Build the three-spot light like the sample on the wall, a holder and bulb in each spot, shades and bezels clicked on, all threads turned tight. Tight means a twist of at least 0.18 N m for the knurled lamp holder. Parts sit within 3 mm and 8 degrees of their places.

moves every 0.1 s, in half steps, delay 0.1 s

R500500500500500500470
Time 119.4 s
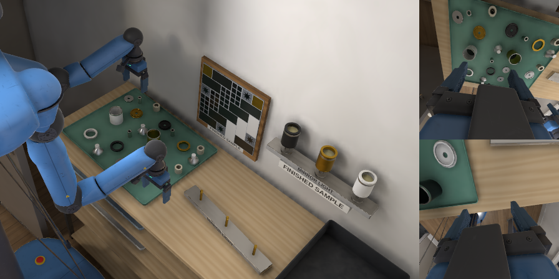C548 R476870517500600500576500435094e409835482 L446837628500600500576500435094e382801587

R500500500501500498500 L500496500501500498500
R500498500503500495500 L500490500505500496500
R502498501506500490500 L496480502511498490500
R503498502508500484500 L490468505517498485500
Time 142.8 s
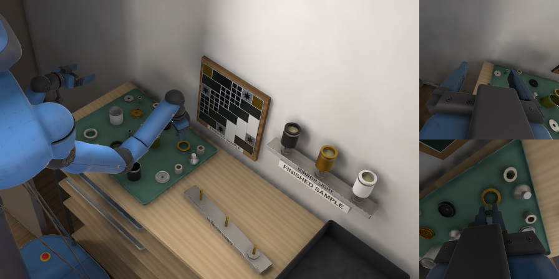C548 R497879596513599509550501413017e443845530 L391840647554532578582500443094e322867547

R556488405504504493500
R557488404505504492500
R559488405505506492500
R559486405504506491500
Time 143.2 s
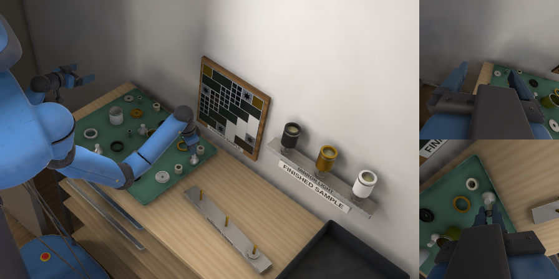C548 R509876575518598513547503412017e445851517 L391840647554532578582500443094e322867547

R557488404503506492500
R557488404502506494500
R557488404499504494500
R556488405498504496500
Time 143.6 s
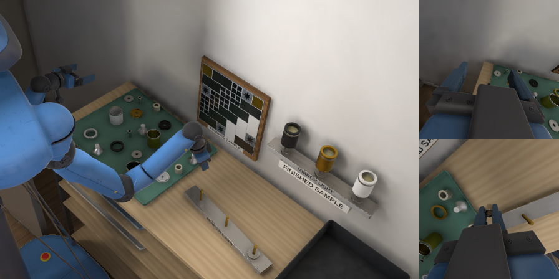C548 R522874554524596514543503410017e448854507 L391840647554532578582500443094e322867547

R555488403497506498500
R555486403497506498500
R555486403497506498500
R555488403497506498500
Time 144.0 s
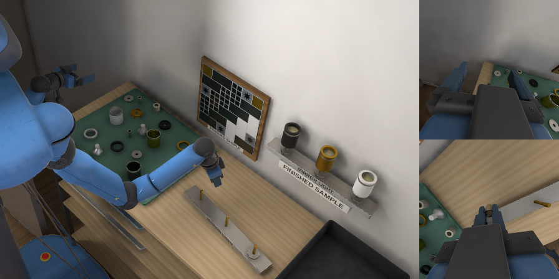C548 R534871532527596512540500408017e453853500 L391840647554532578582500443094e322867547

R555488403496506500500
R555488403
R555488403496504502500
R553488403497506505500
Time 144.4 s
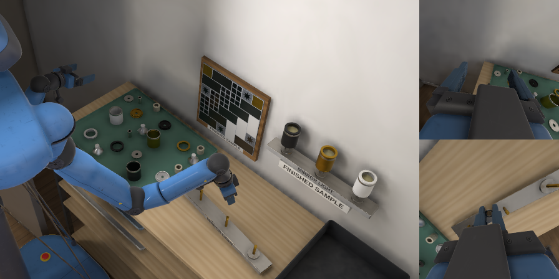C548 R546869510527596509537498407017e461849492 L391840647554532578582500443094e322867547

R553486403497506508500
R553488403498506511500
R551488406499506513500
R546492413499504513500
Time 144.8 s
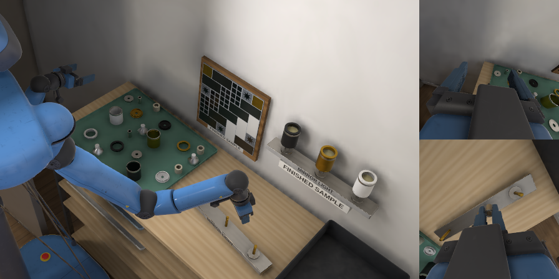C548 R558866489521598506533499406017e472840483 L391840647554532578582500443094e322867547

R540498423499504509500
R527508446
R515514474499502502500
R505510492
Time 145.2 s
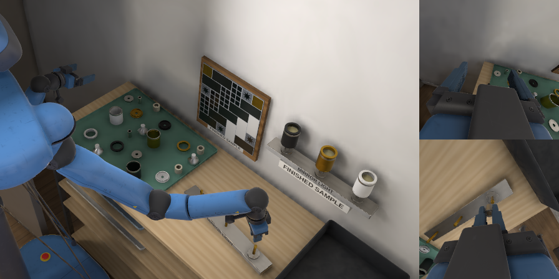C548 R567866472514599506530501405017e481829476 L392840647554532578582500443094e322867547

hold
hold
hold
R499504502
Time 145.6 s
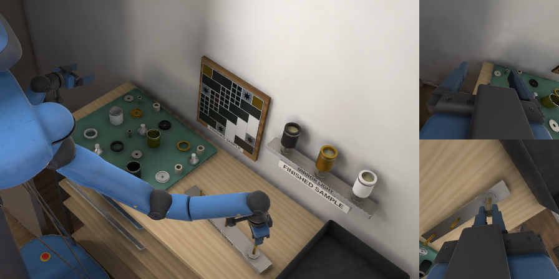C548 R567867471514599505530501404017e482828475 L391840647554532578582500443094e322867547

R499510502
R499514502
R500512500
R500512500
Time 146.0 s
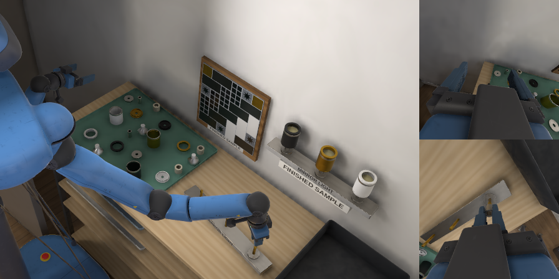C548 R567869471513599505530501404017e481828475 L391840647554532578582500443094e322867547

R500514500
R500514500
R500512500
R500508500
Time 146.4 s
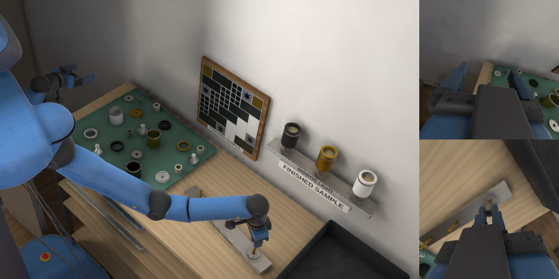C548 R567872471514599505530501405017e481829475 L391840647554532578582500443094e322867547

hold
hold
hold
R500512500
R500526500
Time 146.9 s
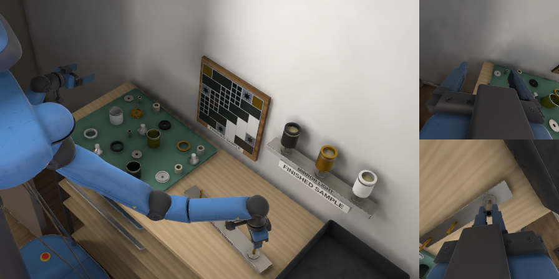C548 R567874471514599505530501405017e481829475 L391840647554532578582500443094e322867547

R497540501
R500548500
R500540500
R500524500501500498515
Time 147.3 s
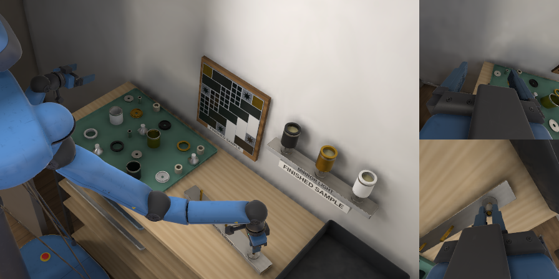C548 R567882471513599505530501405017e480830476 L391840647554532578582500443094e322867547

hold
R498502499
hold
R500502500
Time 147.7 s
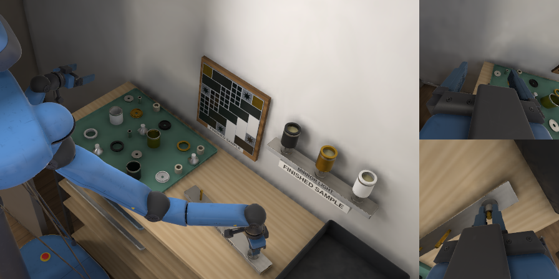C548 R567885472514599505530501405017e479831475 L391840647554532578582500443094e322867547

hold
hold
hold
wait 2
R500498500
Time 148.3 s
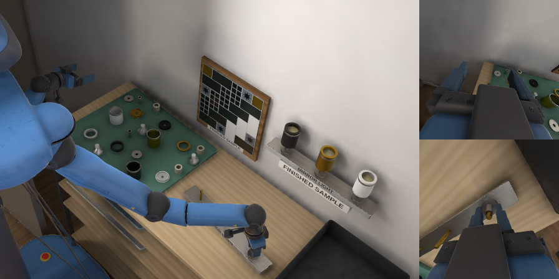C548 R567885472514599505530501405032e479831475 L391840647554532578582500443094e322867547

hold
R500498500
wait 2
R500486500
R500470500
R497452501
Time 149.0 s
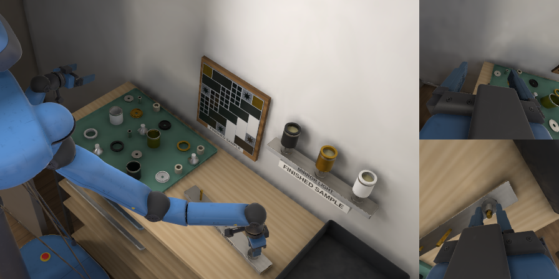C548 R567883472514599505530501405032e480831475 L391840647554532578582500443094e322867547

R493444507500498500500
R480452520501498498500
R465470537500496496500
R447488554502494494500
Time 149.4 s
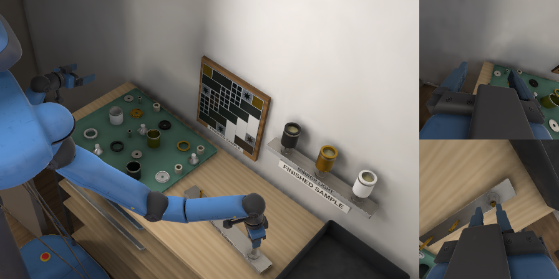C548 R564873475515599506531501405032e479832476 L391840647554532578582500443094e322867547

R432496568503494492540
R425500576504494491540
R423502576503494488540
R424502575504494486540
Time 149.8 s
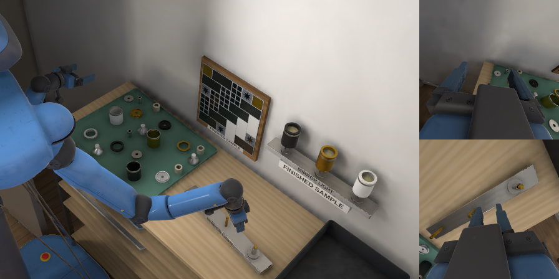C548 R550872490522597508535500406032e466846482 L391840647554532578582500443094e322867547

R425502576506494487540
R424504577505494489540
R424504577505494492540
R424502577504492493540
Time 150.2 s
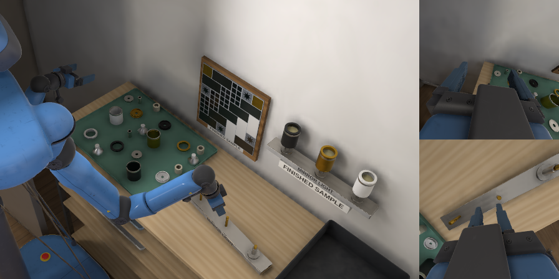C548 R533872507531594512539499408040e449857488 L391840647554532578582500443094e322867547

R424502577504492493527
R423502579506494494500
R421502578505494496500
R423502576504494498500
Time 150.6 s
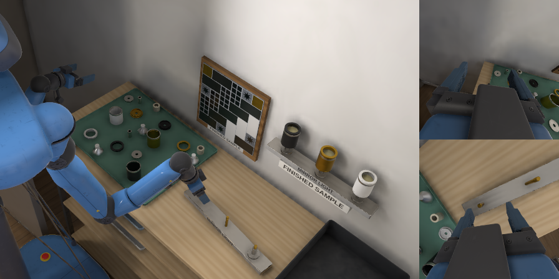C548 R516872524536592517544500410074e435862491 L391840647554532578582500443094e322867547

R423502576504494498500
R423502576503492499500
R423502576502492501500
R424504575500494500500
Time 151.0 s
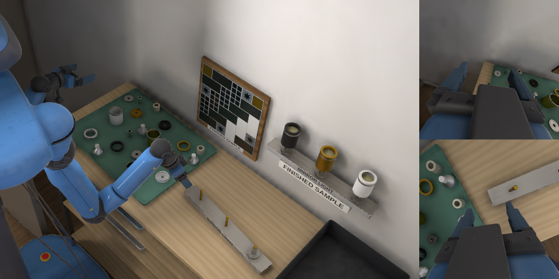C548 R499873541536591521548501412074e424865492 L391840647554532578582500443094e322867547

R425510573500494500500
R433524564501494498500
R449536550502494497500
R470536528
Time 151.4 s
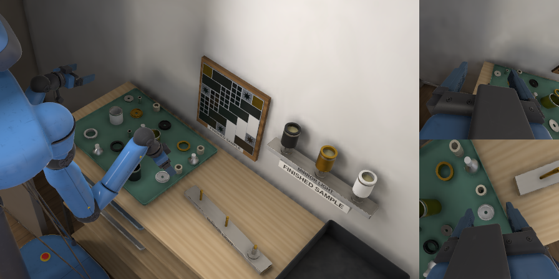C548 R484877556537590522552500414074e418866493 L391840647554532578582500443094e322867547

R488530511503496499500
R498516503
R500506500500500500500
hold
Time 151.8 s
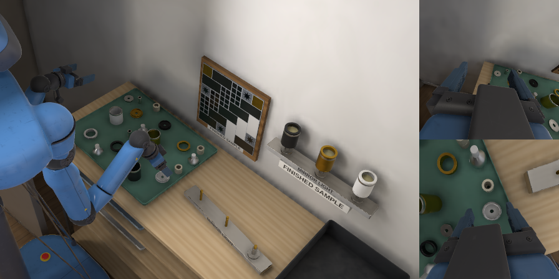C548 R482882559537590524554500416074e414867491 L391840647554532578582500443094e322867547

hold
R501514498
R501530498
R501544498
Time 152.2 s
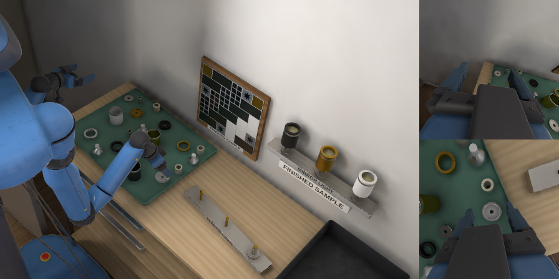C548 R482884559537590523553500415074e414867490 L391840647554532578582500443094e322867547

R501552498
R499542497
R498524499
R500510500
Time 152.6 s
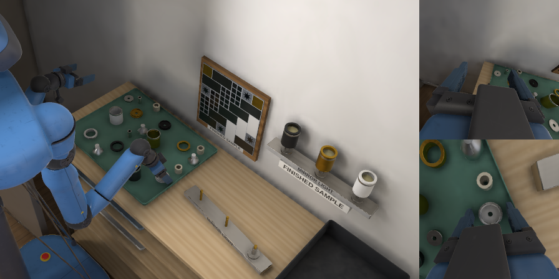C548 R482894558537590523553500415074e411867487 L391840647554532578582500443094e322867547

hold
R500500500
hold
R500500500500500500468
hold
R500498500
hold
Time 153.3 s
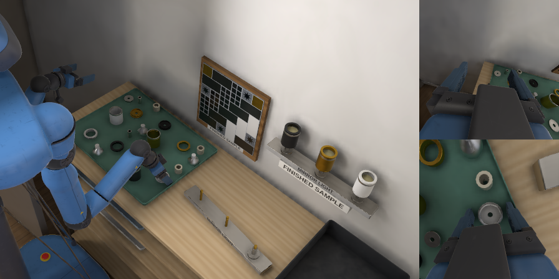C548 R482895558537590523553500415074e411867487 L391840647554532578582500443094e322867547

hold
hold
hold
hold
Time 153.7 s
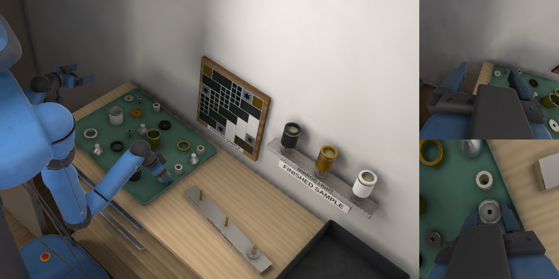C548 R482894558537590523553500415052e411867487 L391840647554532578582500443094e322867547

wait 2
R500486500
R502470497
R512450489500502500500
R525434476500504500500
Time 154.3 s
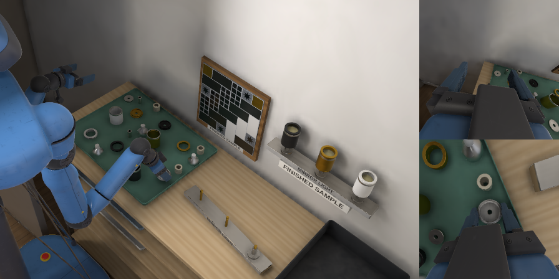C548 R482890558537590523553500415052e412867487 L391840647554532578582500443094e322867547

R547434456500506500500
R563446438500506500500
R574460429500506500500
R578470427498508499500
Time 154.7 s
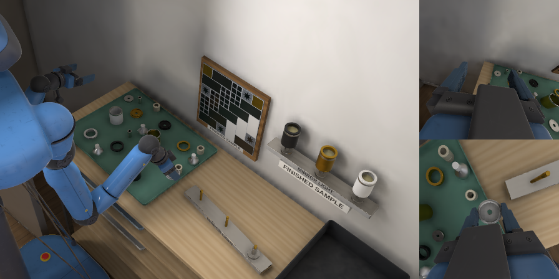C548 R493877547538590523550501413052e417866491 L391840647554532578582500443094e322867547

R579478425498508499500
R580482423500506500500
R580482423500506500500
R580482423498508499500
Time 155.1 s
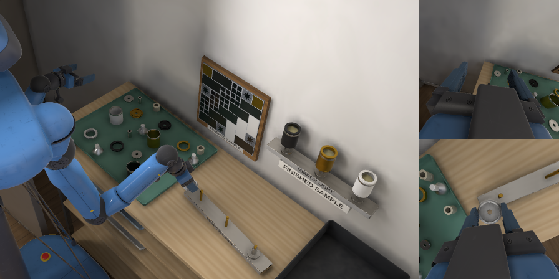C548 R511872530538590521546501411052e426865491 L391840647554532578582500443094e322867547

R580482423498508499500
R579482425498506499500
R577482424500506500500
R577482424500506500500
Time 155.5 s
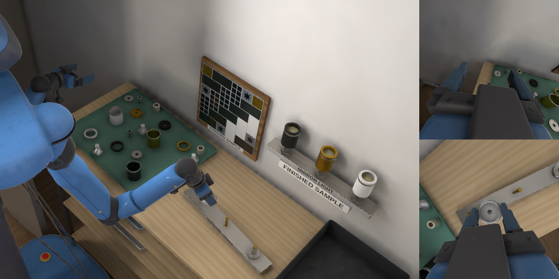C548 R528868513539590518541500409052e439861489 L391840647554532578582500443094e322867547

R580482423498508499500
R580482423498508499500
R579482425501506498500
R579482425501506498500
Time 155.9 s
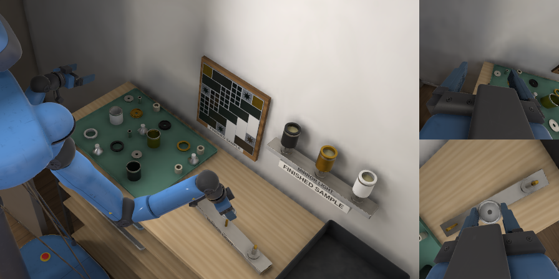C548 R546865496540590516537500407052e453855485 L391840647554532578582500443094e322867547

R579482422498508499500
R577482424498508499500
R569490433
R560500443500504500500
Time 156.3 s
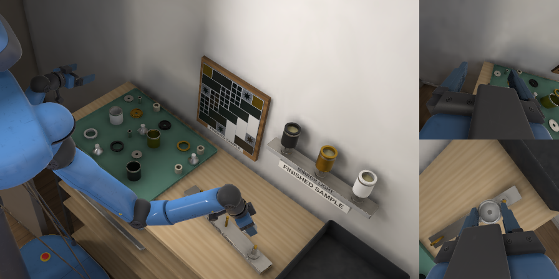C548 R563861479541590514532501405052e466846478 L391840647554532578582500443094e322867547

R539512465498504499500
R517520485499504497500
R505516496
hold
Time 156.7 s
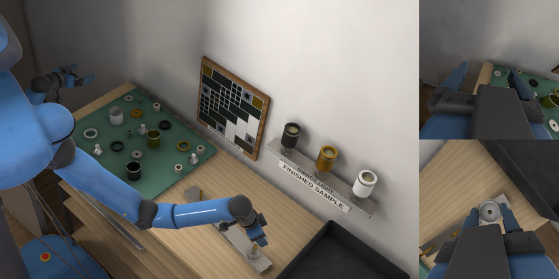C548 R570864472542590513530500404052e471840474 L392840647554532578582500443094e322867547

hold
hold
R497508501
R494516498
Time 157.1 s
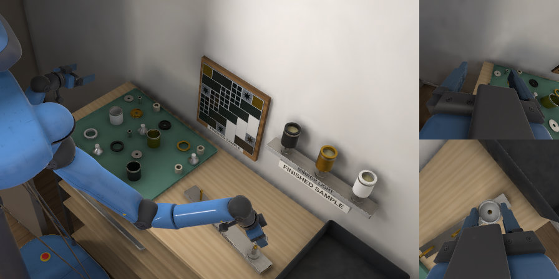C548 R570865472542590513530500404052e471840474 L391840647554532578582500443094e322867547

R491526499
R493532500
R496532500
R498524499
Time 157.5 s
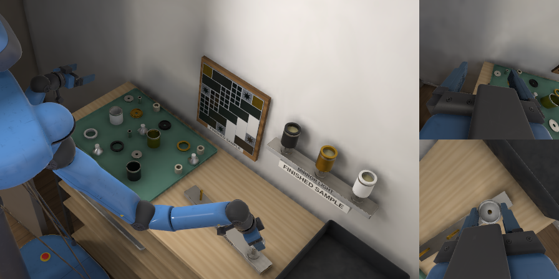C548 R569871472542590513530500405052e469843474 L391840647554532578582500443094e322867547

R498516499
R498514499
R500514500
R500512500
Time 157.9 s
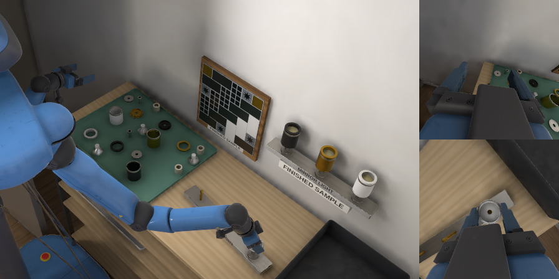C548 R568875472542590513530500404052e467844474 L391840647554532578582500443094e322867547

hold
R500502500
hold
hold
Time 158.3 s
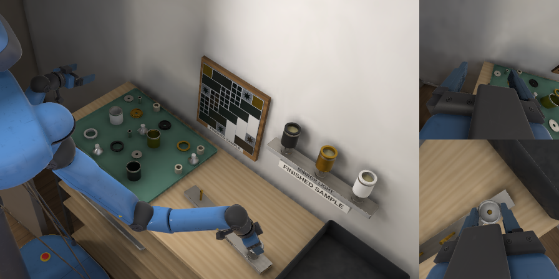C548 R568877472542590513530500404052e467844474 L391840647554532578582500443094e322867547

R500504500
R499510502
R499514502
R500512500500500500520
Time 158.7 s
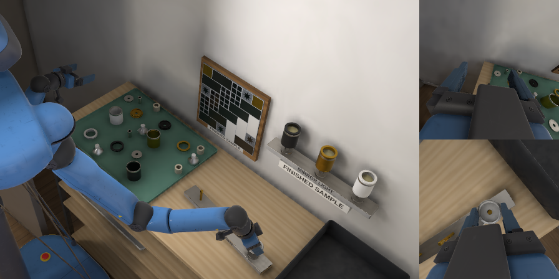C548 R568878472542590513530500404052e467844474 L391840647554532578582500443094e322867547

R500506500
hold
hold
hold
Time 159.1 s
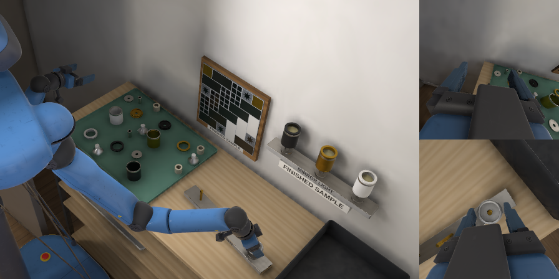C548 R568879472542590513530500404071e467845474 L391840647554532578582500443094e322867547

hold
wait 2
R500486500
R499474502
R494466513499498502500
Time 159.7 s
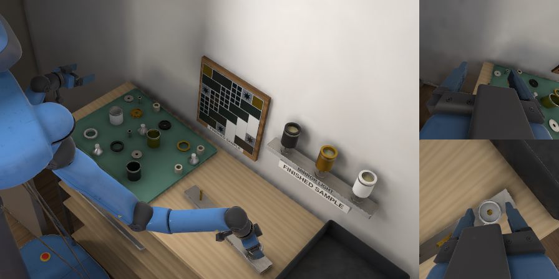C548 R568878472542590513530500404072e467845474 L391840647554532578582500443094e322867547

R487466527498494503500
R478478550498492503500
R468492572497490505500
R463502588497490505500
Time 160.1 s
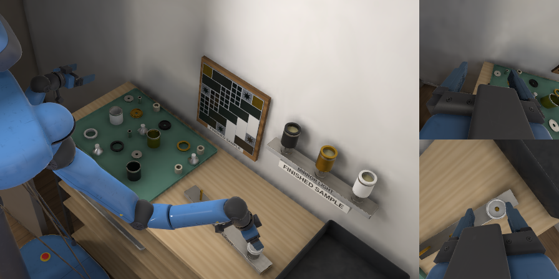C548 R566872478540591514533500406072e467845477 L391840647554532578582500443094e322867547

R459506597497488505478
R455510600496488507500
R458508599496488507500
R458508599497488508500
